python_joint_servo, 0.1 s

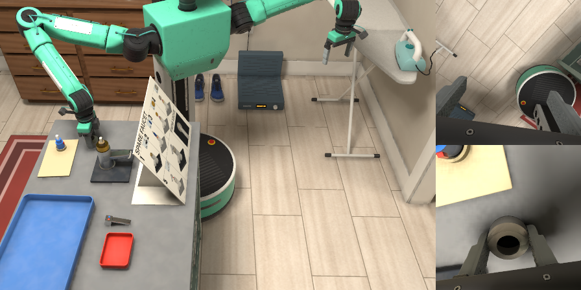R joints 61 123 -90 135 -96 61 -46, 225 -525 16, 0 0 -100, -87 50 0, 50. L joints 143 70 -126 104 108 -100 30, 510 469 266, 0 0 -100, 0 -100 0, 110. Torso joints 619. Base. Camera 1519 -688 1187, -61 36 -70, 50 87 1
right.servo_j([1.066, 2.148, -1.573, 2.363, -1.679, 1.066, -0.809])
right.gripper.move(0.050)
left.servo_j([2.493, 1.223, -2.205, 1.815, 1.889, -1.741, 0.524])
left.gripper.move(0.110)
torso.move(0.619)
base.move(0.000, 0.000, 0.000)

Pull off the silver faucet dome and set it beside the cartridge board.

right.servo_j([1.066, 2.144, -1.581, 2.359, -1.679, 1.058, -0.811])
right.gripper.move(0.040)
left.servo_j([2.493, 1.220, -2.204, 1.814, 1.891, -1.741, 0.525])
